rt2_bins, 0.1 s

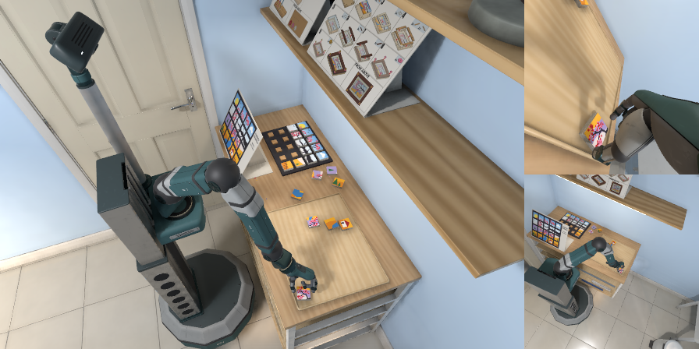R 412 -411 45, -14 -35 -92, 93 -37 0, 38, tips 15 10 125, 15 83 126, 7 44 74. Base. Camera 178 -784 1227, 19 62 -76, 93 -35 -6

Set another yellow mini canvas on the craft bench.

0 128 128 127 128 128 128 154 128 128 128 128 128 128 128 128 128 128 128 128
